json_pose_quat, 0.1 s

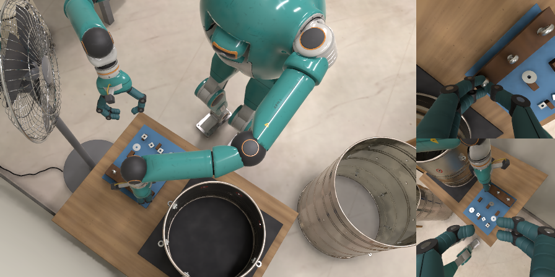R 518 -49 235, 17 41 -90, 76 -63 -14, 33, tips 0 -25 130, 12 24 130, -12 24 130. L 619 96 37, 0 1 -100, -63 -78 -1, 0, tips 0 5 145, 12 -8 147, -12 -4 145. Base. Camera 733 395 1253, -29 -21 -93, -67 74 4
{"right": {"position": [0.518, -0.049, 0.235], "rotation": [0.154, -0.887, -0.401, -0.168], "gripper": 0.033, "thumb": [0.000, -0.025, 0.130], "index": [0.012, 0.024, 0.130], "middle": [-0.012, 0.024, 0.130]}, "left": {"position": [0.619, 0.096, 0.037], "rotation": [0.006, -0.942, 0.335, 0.004], "gripper": 0.000, "thumb": [0.000, 0.005, 0.145], "index": [0.012, -0.008, 0.147], "middle": [-0.012, -0.004, 0.145]}, "base": [0.000, 0.000, 0.000]}

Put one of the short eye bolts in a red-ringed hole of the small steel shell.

{"right": {"gripper": 0.032, "index": [0.012, 0.025, 0.130], "middle": [-0.012, 0.025, 0.130]}, "left": {"position": [0.619, 0.096, 0.042], "thumb": [0.000, 0.001, 0.142], "index": [0.012, -0.004, 0.145], "middle": [-0.012, -0.005, 0.144]}}
